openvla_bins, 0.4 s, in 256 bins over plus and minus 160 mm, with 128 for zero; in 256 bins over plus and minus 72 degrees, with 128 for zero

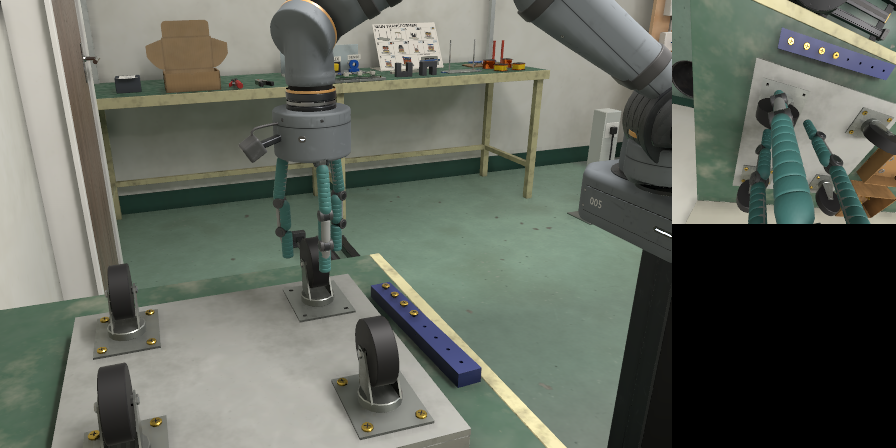R -28 37 819, 2 93 36, 98 6 -20, 66. Base. Camera 1215, -2 -93 -36

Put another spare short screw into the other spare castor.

152 91 108 128 122 126 53 128 128 128
